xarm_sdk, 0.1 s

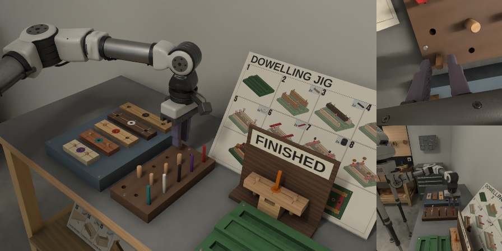R 703 -262 33, 0 0 -100, -99 11 0, 23. Base. Camera 44 -669 571, 73 43 -54, 53 -84 5
arm.set_servo_cartesian([703.1, -262.1, 32.9, 179.8, 0.1, -96.5])
arm.set_gripper_position(178)
base.move(0.0, 0.0, 0.0)

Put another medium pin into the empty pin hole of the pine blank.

arm.set_servo_cartesian([703.1, -262.2, 33.6, 179.8, 0.1, -96.5])
arm.set_gripper_position(0)
base.move(0.0, 0.1, 0.0)
